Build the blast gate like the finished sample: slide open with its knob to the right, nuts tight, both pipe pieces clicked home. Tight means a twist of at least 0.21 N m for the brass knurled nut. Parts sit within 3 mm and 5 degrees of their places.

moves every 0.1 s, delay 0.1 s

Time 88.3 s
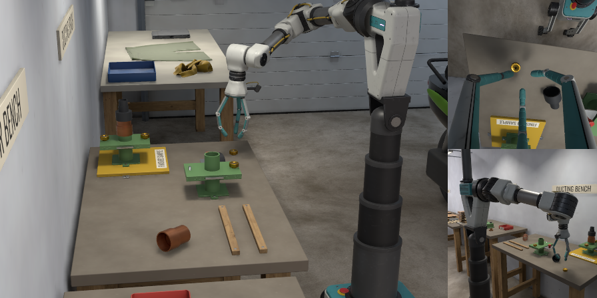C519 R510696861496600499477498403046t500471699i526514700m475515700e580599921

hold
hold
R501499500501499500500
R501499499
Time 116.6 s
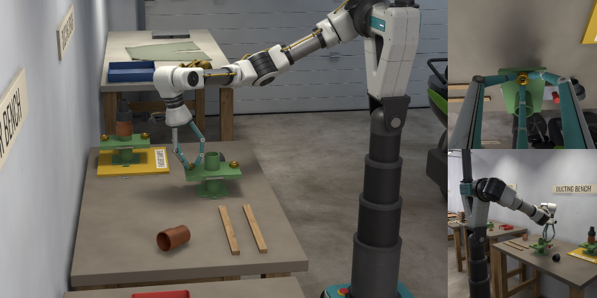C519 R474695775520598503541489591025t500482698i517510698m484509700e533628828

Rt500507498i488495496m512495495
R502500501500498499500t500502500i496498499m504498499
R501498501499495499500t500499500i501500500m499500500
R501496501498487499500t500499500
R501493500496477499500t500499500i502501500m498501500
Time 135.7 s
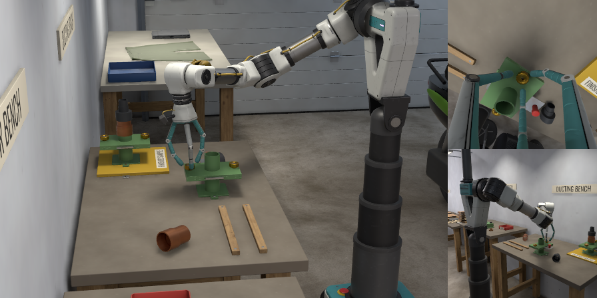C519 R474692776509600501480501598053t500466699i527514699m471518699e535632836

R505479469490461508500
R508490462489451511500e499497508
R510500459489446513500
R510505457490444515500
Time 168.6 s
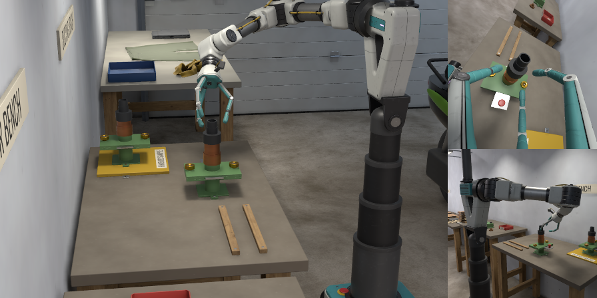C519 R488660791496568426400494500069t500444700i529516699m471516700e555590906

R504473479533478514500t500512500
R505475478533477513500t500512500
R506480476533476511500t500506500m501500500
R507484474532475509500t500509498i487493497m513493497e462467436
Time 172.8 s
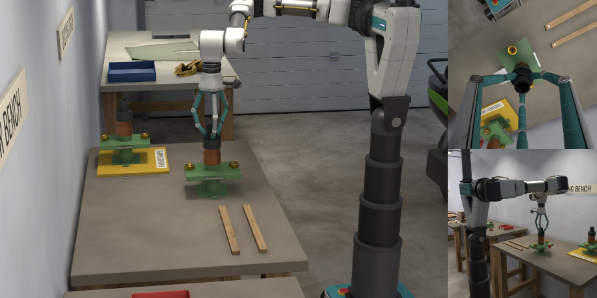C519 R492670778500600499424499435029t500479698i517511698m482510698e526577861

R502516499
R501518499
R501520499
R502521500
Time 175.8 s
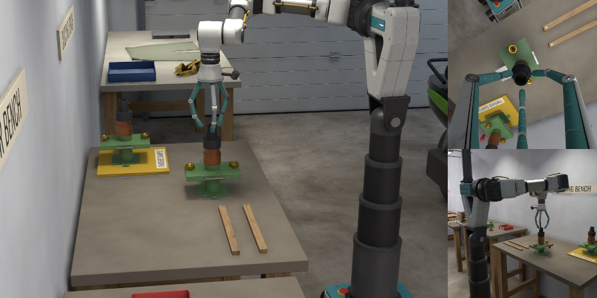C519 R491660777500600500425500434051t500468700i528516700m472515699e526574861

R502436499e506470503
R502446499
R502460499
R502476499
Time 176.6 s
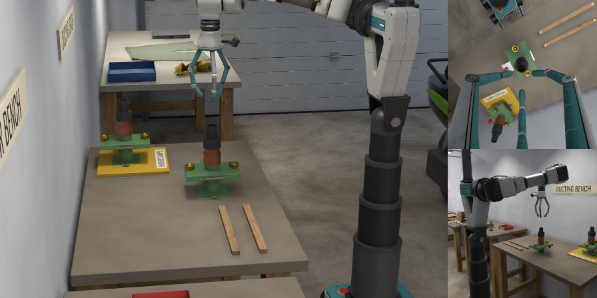C519 R491637777500600500425500434051t500468700i528516700m472515699e528561861

hold
hold
hold
hold
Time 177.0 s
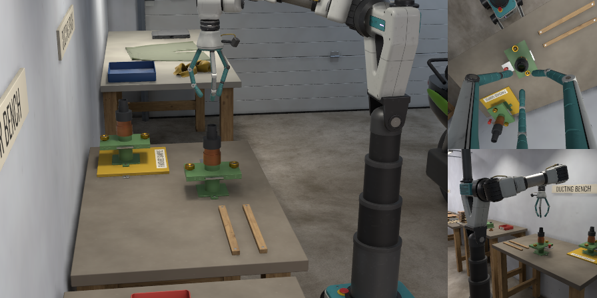C519 R491637777500600500425500434051t500468700i528516700m472515699e528561861

hold
hold
hold
hold
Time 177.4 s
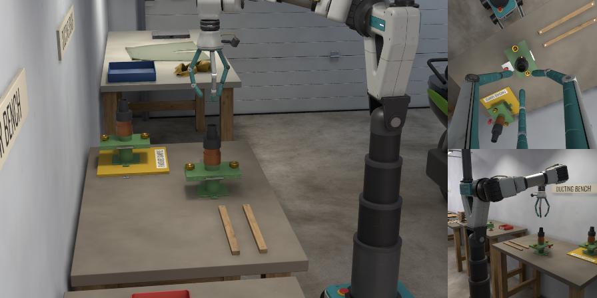C519 R491637777500600500425500434051t500468700i528516700m472515699e528561861

done
